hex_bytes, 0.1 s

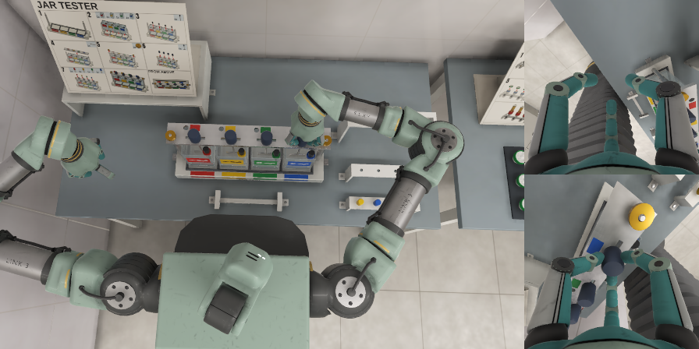R 122 1036 366, -1 100 -2, -1 -2 -100, 28, tips 0 -21 146, 20 12 146, -19 11 146. L -430 982 262, 1 100 0, 4 0 100, 47, tips 0 31 147, 27 -16 147, -27 -16 147. Base. Camera 1283, 0 97 24, 100 0 0

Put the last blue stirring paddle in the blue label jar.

800800800800800800D3C80079282788E85384076C84D840800800800800800800AB0800800800800800800800800800800800800
